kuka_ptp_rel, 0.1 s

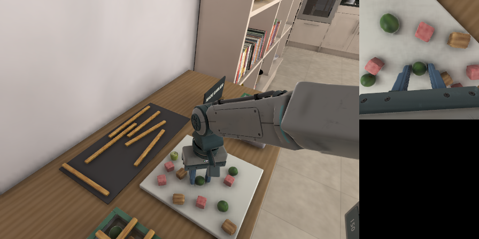R joints -41 51 -54 104 51 54 14, 570 25 29, 0 0 -100, 77 64 0, 37. Torso joints 545. Base. Camera 458 387 537, 37 -70 -62, -87 -49 4

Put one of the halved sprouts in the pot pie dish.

PTP_REL {A1 0.06, A2 -0.03, A3 -0.04, A4 -0.01, A5 -0.07, A6 0.05, A7 -0.04}
GRIP(30.1)
